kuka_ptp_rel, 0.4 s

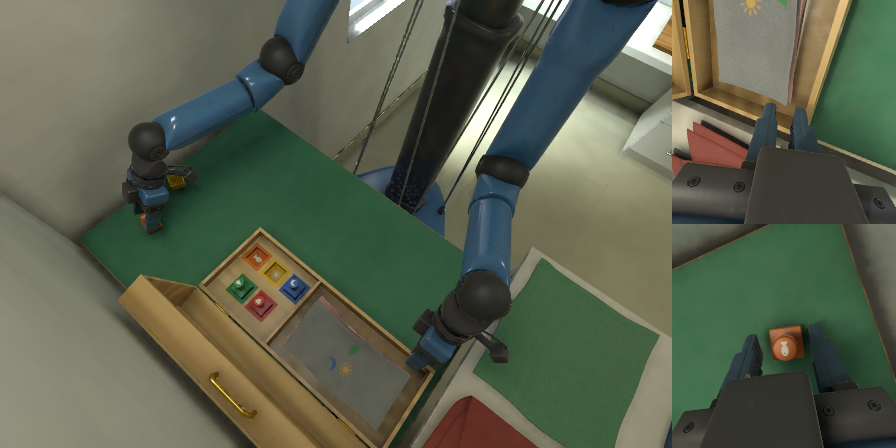R joints 11 32 59 -1 -64 1, 704 -343 48, 43 -10 -90, -21 -98 0, 50. L joints 15 12 98 5 -89 -104, 569 323 93, 37 0 -93, -93 1 -37, 18. Torso joints 674. Base. Camera 757 223 804, -39 -25 -89, -63 78 6

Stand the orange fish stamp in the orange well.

R: PTP_REL {A1 -0.01, A2 0.02, A3 -0.13, A4 -0.01, A5 0.11, A6 0.01}
R: GRIP(9.7)
